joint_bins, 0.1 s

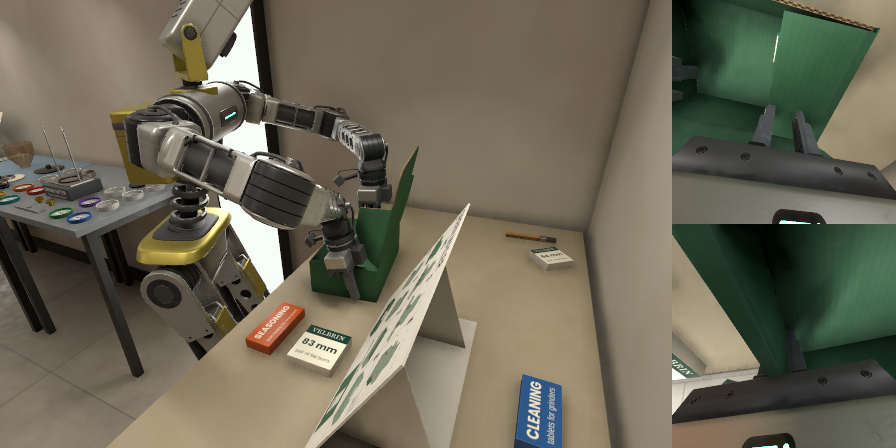R joints 82 36 -117 113 54 -67 107, 392 -143 19, 24 -7 -97, 28 96 0, 9. L joints 71 20 -84 93 70 -88 56, 441 30 99, 6 -4 -100, 28 96 -2, 25. Torso joints 426. Base. Camera 420 -877 548, -8 90 -43, 100 7 -4

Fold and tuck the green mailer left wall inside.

128 128 128 128 128 128 128 17 131 123 123 126 125 122 132 29 127 128 128 128
